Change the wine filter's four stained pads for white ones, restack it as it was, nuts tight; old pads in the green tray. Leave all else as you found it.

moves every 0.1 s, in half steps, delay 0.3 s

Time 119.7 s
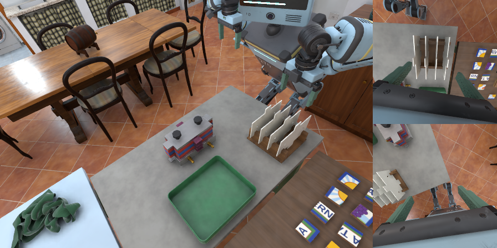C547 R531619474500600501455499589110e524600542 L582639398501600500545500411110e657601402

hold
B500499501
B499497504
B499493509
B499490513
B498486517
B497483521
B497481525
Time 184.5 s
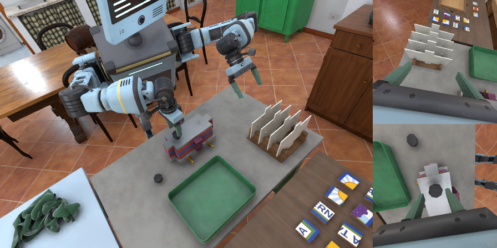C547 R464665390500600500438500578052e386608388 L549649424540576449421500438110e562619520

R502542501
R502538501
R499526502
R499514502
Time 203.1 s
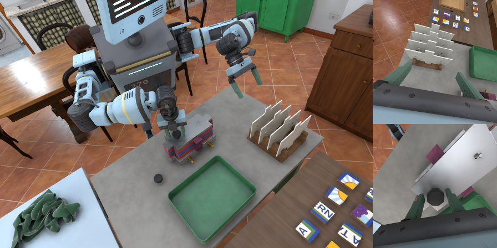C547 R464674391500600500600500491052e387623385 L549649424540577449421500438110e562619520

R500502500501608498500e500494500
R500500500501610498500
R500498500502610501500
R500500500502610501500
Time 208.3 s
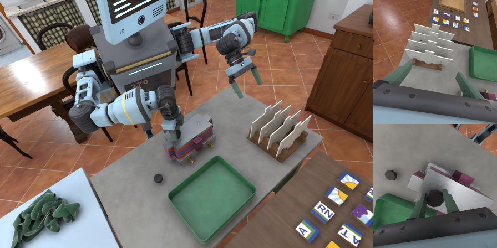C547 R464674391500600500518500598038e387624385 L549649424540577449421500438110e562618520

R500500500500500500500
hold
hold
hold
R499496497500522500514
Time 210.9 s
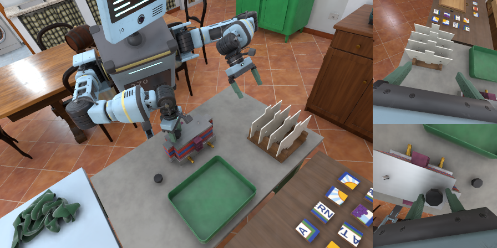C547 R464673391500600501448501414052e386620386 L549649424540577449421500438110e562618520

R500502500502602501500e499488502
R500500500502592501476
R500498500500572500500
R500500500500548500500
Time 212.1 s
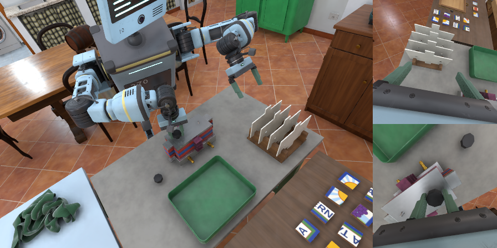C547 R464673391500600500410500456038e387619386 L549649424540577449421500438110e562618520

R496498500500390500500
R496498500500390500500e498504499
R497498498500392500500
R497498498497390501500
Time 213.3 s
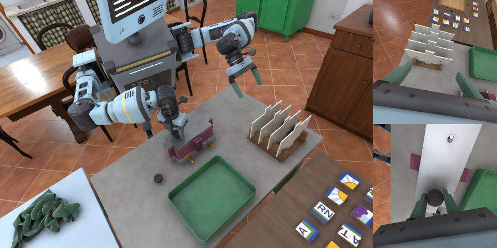C547 R464673391500600501597501477038e387623386 L549649424540577449421500438110e562618520

R498494496499390497500
R498494496499392497500e494496499
R498494496499398497500
R498494496499410497500
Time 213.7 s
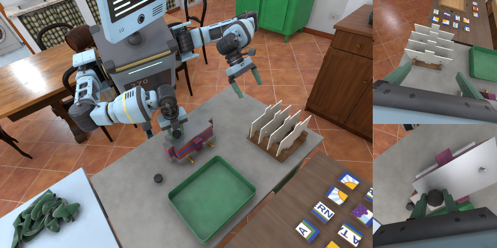C547 R464673391499600500583500555038e387624386 L549649424540577449421500438110e561618520

R499498497500428500500
R499500497499448502500
R498500499500472500500
R498500499500490500500
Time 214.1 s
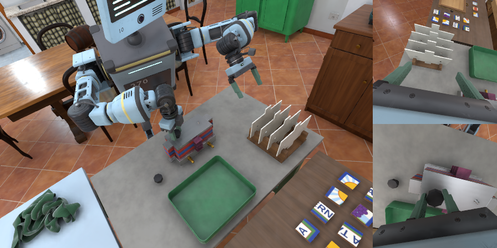C547 R464673391500600501531499595038e387624385 L549649424540576449421500438110e561618520

hold
hold
R500496500500502500507
R500492500
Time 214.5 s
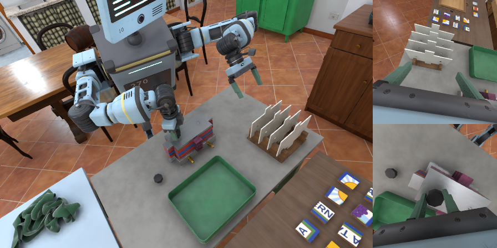C547 R464673391500600501518499598038e387624385 L549649424540577449421500438110e561618520

R500482500
R498474499
R494470494500512500500
R486474484500526500500e485480498
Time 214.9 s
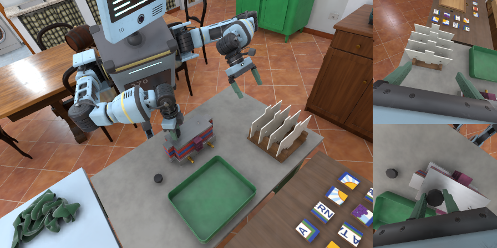C547 R464671391500600501519499598039e387623385 L549649424540577449421500438110e561618520

R476488474500546500500e477484495
R468502464500564500500
R462508455500576500500
R458512450500582500500
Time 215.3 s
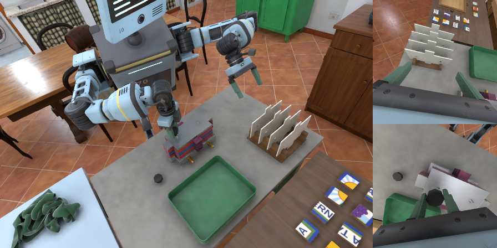C547 R461666387500600500538500592039e384620385 L549649424540577449421500438110e561618520

R456512449500586500500e458504493
R458514450500586500500e461500495
R458516450500586500500e463506496
R458520450500588500500e464508497
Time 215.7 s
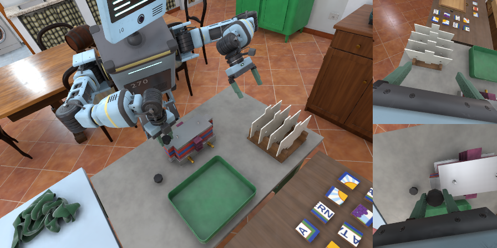C547 R452668377501600500584499554039e375621383 L549649424540577449421500438110e561618520

R456528449502586501500e469508497
R458528450502586501500
R458532450500586500500
R458534450500586500500
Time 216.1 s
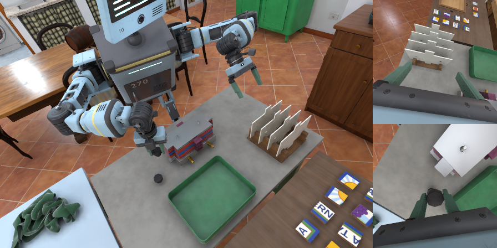C547 R443673366500600500600500491039e367623382 L549649424540576449421500438110e561618520

R458536450500586500500
R459536451500582500500e476514501
R466534460500568500500e480510502
R474534470500552500500e491512499
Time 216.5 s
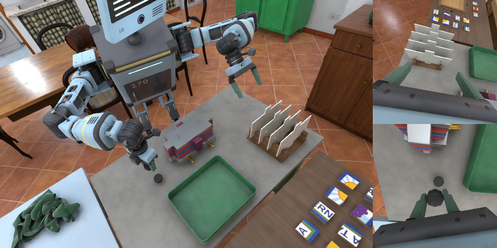C547 R434680355500600500573500432039e361627382 L549649424540577449421500438110e562618520

R482544480500538500500
R488552485500526500500
R494546491500514500500
R499534497
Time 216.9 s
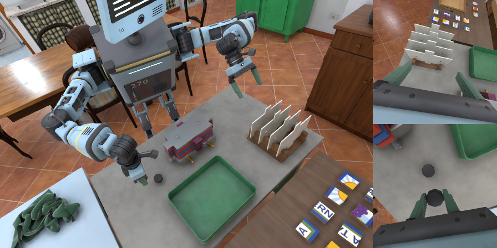C547 R428689347500600500539500408039e358630382 L549649424540577449421500438110e561618520

R502518501
hold
hold
R500508500
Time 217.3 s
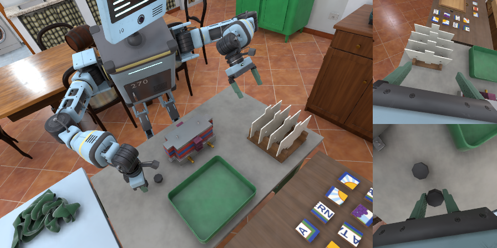C547 R427697346500600500533500405039e359634382 L549649424540577449421500438110e562618520

R500520500
R500528500
R500530500
R500522500
R500514500
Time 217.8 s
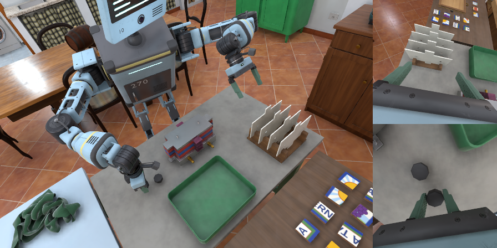C547 R427699346500600500533500406039e359636382 L549649424540577449421500438110e562618520

R500506500
R500504500500500500513
hold
hold
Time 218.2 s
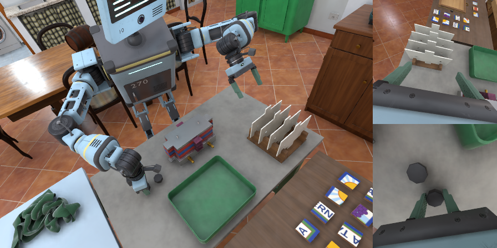C547 R427704346500600500533500406039e359638382 L549649424540577449421500438110e562618520

hold
R500496500
R500486500
R502474501
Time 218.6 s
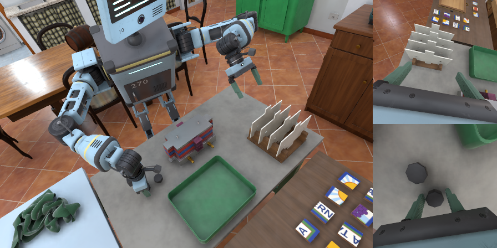C547 R427704346500600500533500406052e359638382 L549649424540577449421500438110e562618520

R502454504e497472498
R506436509500498500500
R521430523500496500500
R538436542500494500540
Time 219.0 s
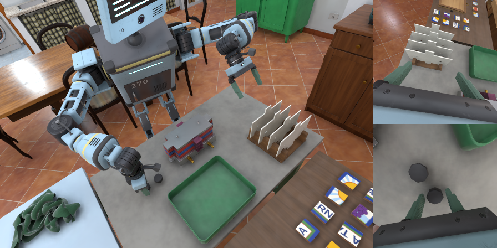C547 R427698347500600500533500406052e359635382 L549649424540577449421500438110e562618520

R552438556500490500540
R560438563500488500540
R564440568500488500537e544464501 L493506496
R566444572502488501500 L484512492500500500460
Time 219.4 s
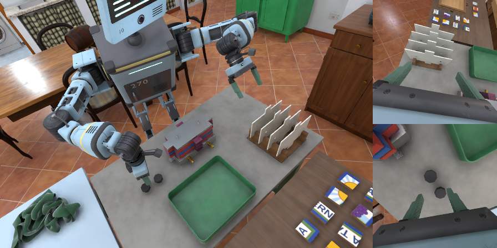C547 R435684355500600500538500407073e362628382 L549649424540577449421500438110e561618520

R568454573502486501500 L469522486500500500460
R571462575500486500500 L456530480502502501460
R574472578500486500500 L449534476500502500466
R574482578500486500500e568482516 L449536476500500500500
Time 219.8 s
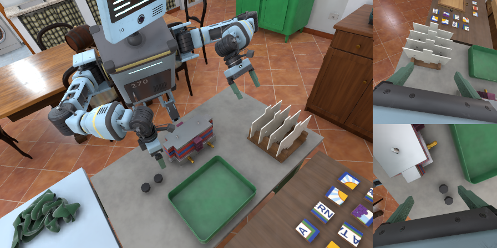C547 R449671371500600500546500411110e373622383 L545651422540576449421500438086e562618516

R575492580500486500500 L446536476
R572498577500486500500 L446536476
R561506566500488500500 L451536477
R548508551501492498500 L454532476
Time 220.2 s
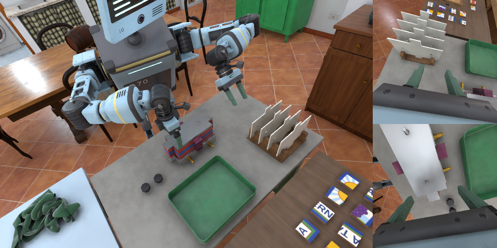C547 R465667388500600500556500417110e388618386 L534659417540577449421500438052e561617504

R527516528501496498500 L464524482499502502500e487500459
R511522509 L477516491e494496480
R502514501 L489506495
R500504500
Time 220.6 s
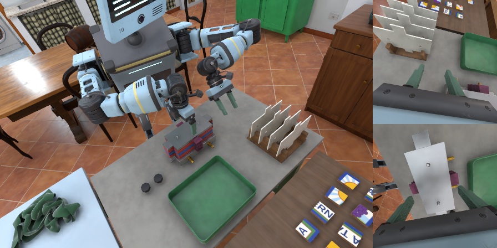C547 R475669400500600500561500421110e399620390 L525666412539577449421500439052e559618492

hold
hold
R501506498
R502516501
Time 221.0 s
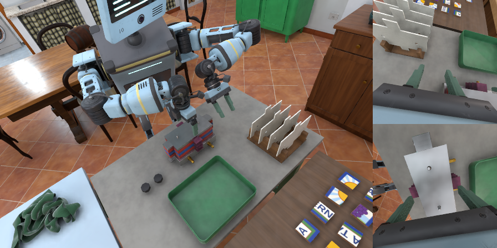C547 R476671400500600500561500421110e399621390 L523667411539576449421500439052e558617491

R503528502e504510500
R503536502e504512500
R502530501
R502520501
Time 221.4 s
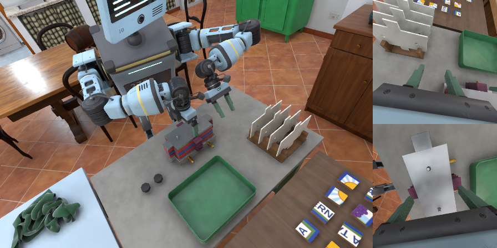C547 R476674400500600500561500421110e399623390 L523667411539577449421500439052e558617491

hold
R500502500500500500480
R500500500
hold
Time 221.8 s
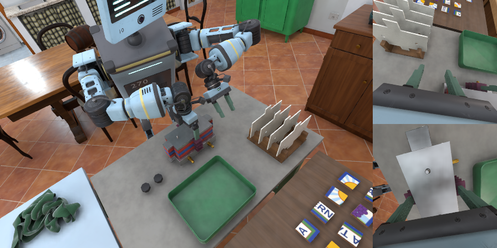C547 R476679400500600500561500421110e399625390 L523667411539577449421500439052e558617491

hold
R500498500
R500490500
R500476500
R500452500
R497436501
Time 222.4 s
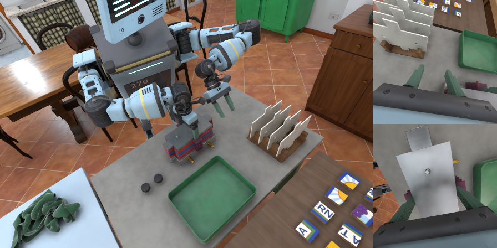C547 R476679400500600500561500421100e399625390 L523667411539577449421500439052e558617491

R486432496
R471442487
R445466475e446482481
R421490468e422494473 L497500501
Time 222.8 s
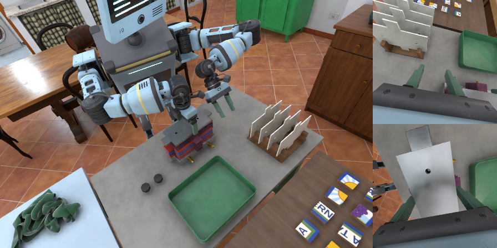C547 R475667400500600500561500421100e398619390 L524667411539577449421499439052e558617491

R407502461e406502473 L486500503
R401504458e403504478 L469500504
R397506458e397508484 L445504509
R397506458e398508491 L419504513
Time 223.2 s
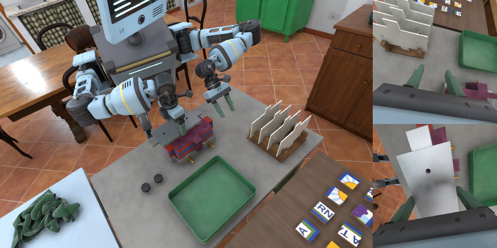C547 R460664393501600500561500421100e383618385 L522667411539576449421499439052e558617490

R398504456e398508498 L398504517502500501500
R398506456e401510505 L385506518
R397506458e407512510 L382508519
R400504460e408510516 L380508520e406476393
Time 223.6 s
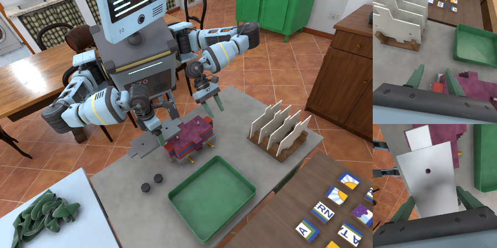C547 R438666383501600500561500421100e360620382 L506667413539577449421500439052e552615477

R412504464e420506519 L382506519e390454404
R426504468e436506519 L385506518e379446418
R448498477e458502514 L396508516503500499500e379442437
R470498488e475502510 L414512513e399468454
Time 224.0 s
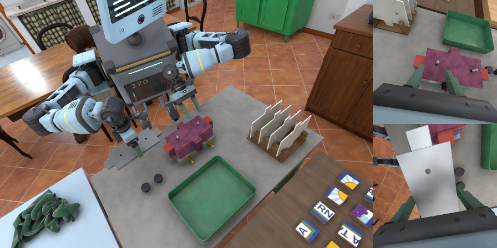C547 R416668373500600501561500421100e340622385 L479669417539577449421500439052e532610454

R489496495e490500505 L454516502e445496475
R498496499e497500501 L488520493
Re500500500 L503514492499500502500
hold
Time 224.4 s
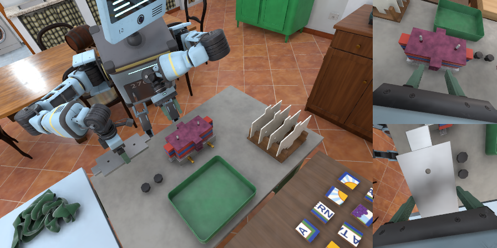C547 R408669370500600501561500421100e333623387 L461671418540577450421501439052e512603443

hold
hold
R502510501 L509500496500498500500
R502524501 L517502492
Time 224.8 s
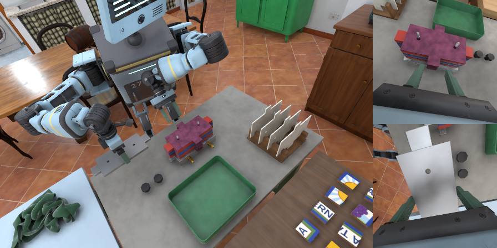C547 R408669370500600500561500421100e333623387 L462673417539577449421500439052e512604442

R500546500 L521514485500498500500
R500562500e497522501 L519528481
R499574502e497526501 L514528481
R500574500497500501500e500530500 L510520487
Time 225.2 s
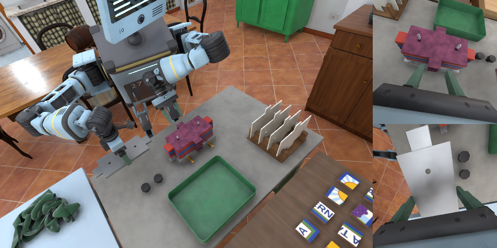C547 R408675370500600500561500421100e333626387 L465674416540577450422500438052e514605443

R502574501e500530500 L506510494
R501570503e502530501 L501502498500500500477
R499562502e502526501
R500548500e502520501
